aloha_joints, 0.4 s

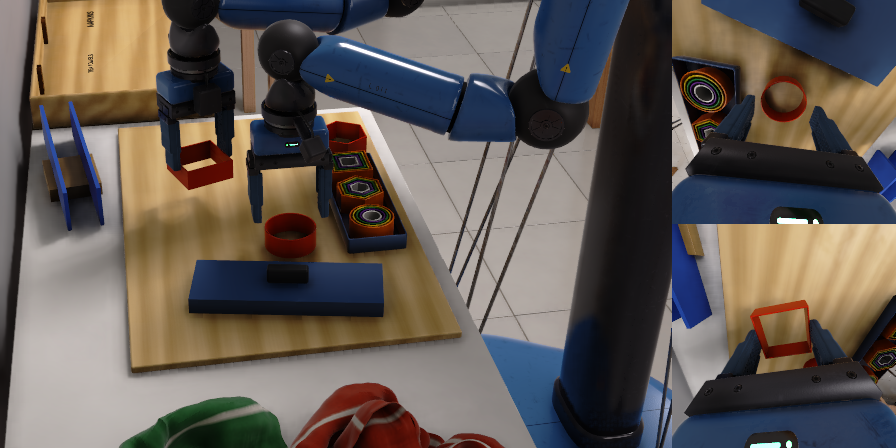R joints -21 21 82 0 -103 -90, 530 -45 821, 0 0 -100, -93 -36 0, 68. L joints -22 2 102 0 -105 -69, 422 80 795, 0 0 -100, 100 -1 0, 78. Torso joints 673. Base. Camera 611 1307 1550, -17 -83 -53, -98 19 2
[-0.380, 0.040, 1.782, -0.003, -1.824, -1.197, 0.83, -0.362, 0.359, 1.435, -0.001, -1.789, -1.579, 0.73, 0.673, 0.000, 0.000, 0.000]

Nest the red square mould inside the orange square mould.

[-0.380, 0.038, 1.781, -0.002, -1.820, -1.197, 0.83, -0.372, 0.097, 1.793, 0.001, -1.890, -1.429, 0.67, 0.673, 0.000, 0.000, 0.000]
